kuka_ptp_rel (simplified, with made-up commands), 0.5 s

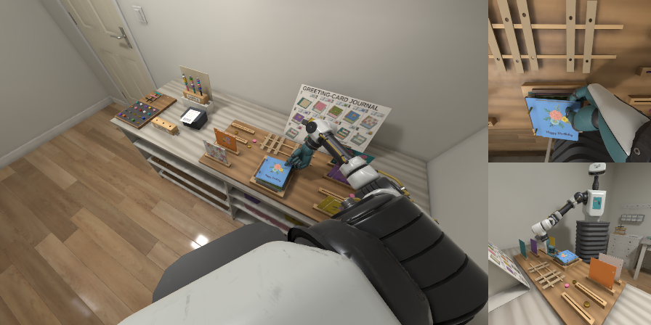R joints 3 50 87 78 -93 93, 363 -396 98, 3 91 -42, -8 -42 -91, 0, tips 19 56 116, 24 69 126, 7 68 126, -10 40 66, -21 39 59. Torso joints 441. Base. Head -25 55. Camera 56 -37 733, 52 -24 -82, -42 -91 0

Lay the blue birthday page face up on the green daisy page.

PTP_REL {A1 1.90, A2 -1.77, A3 -0.25, A4 -3.57, A5 -3.52, A6 1.53}
